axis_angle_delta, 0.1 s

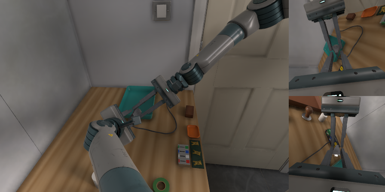R 672 272 131, 42 70 -57, 80 1 60, 32. L 675 308 126, 49 -70 -51, -72 0 -69, 29. Camera 252 576 587, 63 -51 -59, -66 -75 -5

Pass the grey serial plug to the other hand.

right position: 0.0 0.0 0.0; gripper: 0.1
left position: 0.0 -0.1 0.0; gripper: 0.0
